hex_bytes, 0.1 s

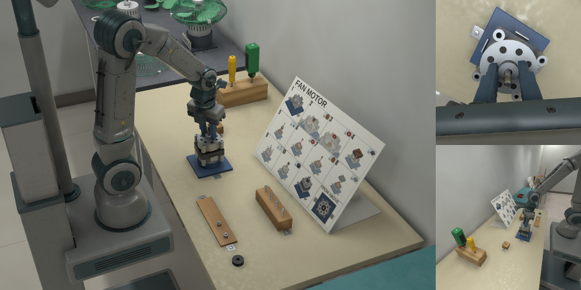R -37 989 1415, 7 99 11, 84 0 -54, 24. Base. Camera 1112, -1 59 81, 100 1 0

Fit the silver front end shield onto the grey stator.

7FD7FF81C800800800FFF800800800
